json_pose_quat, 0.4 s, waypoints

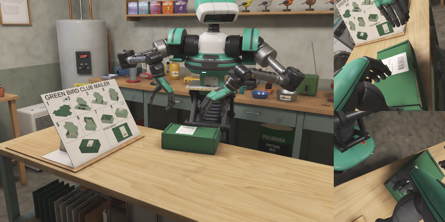R 416 -187 161, 13 -35 -93, -27 89 -38, 67, tips 15 5 124, 21 88 125, 4 88 125, -12 89 122, -27 89 109. L 460 76 149, -6 -5 -100, -33 94 -3, 68, tips 15 -6 124, 21 -88 125, 4 -88 126, -13 -89 122, -27 -90 109. Base. Camera 1717 240 522, -92 -28 -28, -29 96 0
{"right": {"position": [0.416, -0.187, 0.161], "rotation": [0.037, -0.149, 0.970, -0.188], "gripper": 0.067, "thumb": [0.015, 0.005, 0.124], "index": [0.021, 0.088, 0.125], "middle": [0.004, 0.088, 0.125], "ring": [-0.012, 0.089, 0.122], "little": [-0.027, 0.089, 0.109]}, "left": {"position": [0.460, 0.076, 0.149], "rotation": [0.036, 0.166, -0.985, 0.021], "gripper": 0.068, "thumb": [0.015, -0.006, 0.124], "index": [0.021, -0.088, 0.125], "middle": [0.004, -0.088, 0.126], "ring": [-0.013, -0.089, 0.122], "little": [-0.027, -0.090, 0.109]}, "base": [0.000, 0.000, 0.000]}

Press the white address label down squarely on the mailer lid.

{"right": {"position": [0.426, -0.209, 0.173], "rotation": [0.004, -0.004, 0.986, -0.164], "thumb": [0.015, 0.006, 0.124], "ring": [-0.012, 0.088, 0.122], "little": [-0.027, 0.091, 0.109]}, "left": {"position": [0.464, 0.166, 0.169], "rotation": [-0.005, 0.341, -0.939, 0.035], "gripper": 0.067, "middle": [0.004, -0.089, 0.125], "little": [-0.028, -0.091, 0.108]}}
